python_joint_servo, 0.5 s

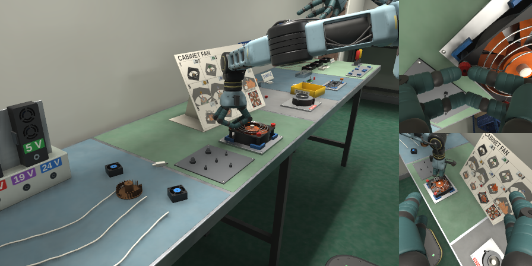R joints 48 75 -23 135 97 -62 89, 432 -147 387, 50 63 -60, 82 -56 9, 112, tips 19 -66 131, 19 66 131, -19 66 131, -19 -66 131. L joints 77 35 -97 73 -96 80 -93, 527 227 51, -9 8 -99, -67 -74 0, 6, tips 19 10 109, 19 -12 108, -19 -5 107, -19 6 107. Torso joints 781. Base. Camera 25 1089 462, 55 -74 -39, -80 -60 0
right.servo_j([0.845, 1.307, -0.406, 2.362, 1.693, -1.088, 1.557])
right.gripper.move(0.112)
right.move_thumb(0.019, -0.066, 0.131)
right.move_index(0.019, 0.066, 0.131)
right.move_middle(-0.019, 0.066, 0.131)
right.move_ring(-0.019, -0.066, 0.131)
left.servo_j([1.349, 0.613, -1.701, 1.270, -1.679, 1.397, -1.626])
left.gripper.move(0.006)
left.move_thumb(0.019, 0.010, 0.109)
left.move_index(0.019, -0.012, 0.108)
left.move_middle(-0.019, -0.005, 0.107)
left.move_ring(-0.019, 0.006, 0.107)
torso.move(0.781)
base.move(0.000, 0.000, 0.000)

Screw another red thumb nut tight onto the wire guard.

right.servo_j([0.848, 1.302, -0.409, 2.359, 1.690, -1.091, 1.557])
left.servo_j([1.384, 0.641, -1.767, 1.344, -1.794, 1.273, -2.788])
left.gripper.move(0.000)
left.move_thumb(0.019, 0.004, 0.104)
left.move_index(0.019, -0.003, 0.103)
left.move_middle(-0.019, 0.001, 0.102)
left.move_ring(-0.019, -0.001, 0.103)
